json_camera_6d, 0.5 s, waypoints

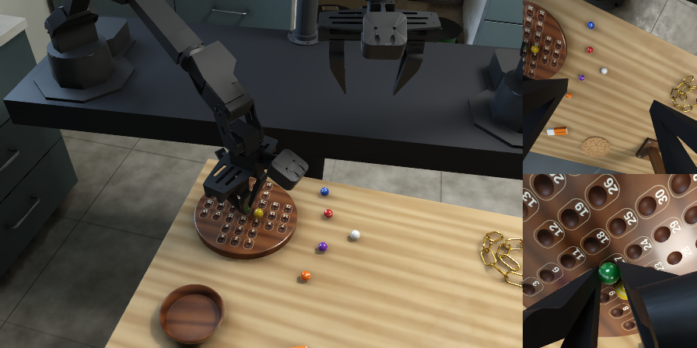R -26 56 836, 6 76 65, 56 -57 60, 14. L 154 -123 689, 5 75 66, 99 5 -13, 66. Camera 644, 0 -73 -68
{"right": {"position": [-0.026, 0.056, 0.836], "rotation": [-0.827, -0.325, 0.459, 0.559, -0.568, 0.604], "gripper": 0.014}, "left": {"position": [0.154, -0.123, 0.689], "rotation": [0.128, -0.662, 0.738, 0.990, 0.048, -0.129], "gripper": 0.066}}

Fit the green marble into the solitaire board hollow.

{"right": {"position": [-0.026, 0.059, 0.839], "rotation": [-0.827, -0.325, 0.459, 0.559, -0.568, 0.604], "gripper": 0.009}, "left": {"position": [0.154, -0.123, 0.689], "rotation": [0.129, -0.662, 0.738, 0.990, 0.047, -0.130], "gripper": 0.066}}
